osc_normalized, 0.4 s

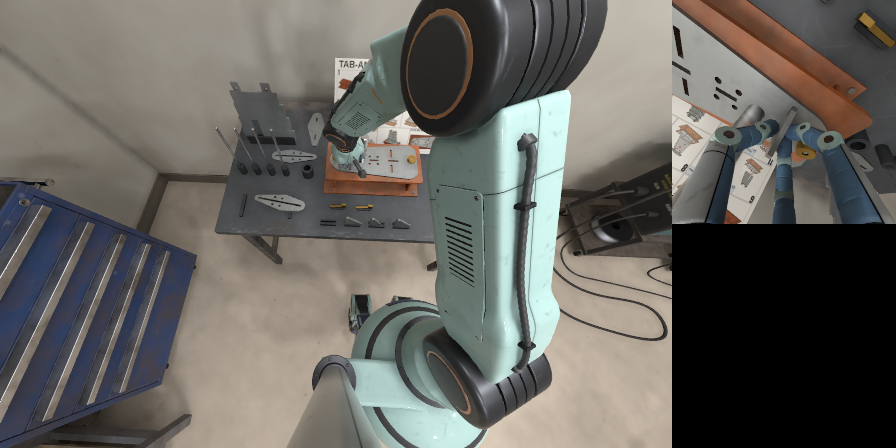R 508 194 884, 36 -10 -93, 0 99 -10, 7, tips 0 -15 146, 5 6 146, -9 6 145. Base. Camera 29 213 1500, 37 2 -93, 5 -100 0

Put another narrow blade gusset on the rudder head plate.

[0.000, 0.000, 0.000, 0.000, 0.000, 0.000, 0.78, 0.000, 0.004, 0.001, 0.040, 0.012, 0.000, -0.018, 0.005, 0.007, 0.000, 0.000, 0.000]
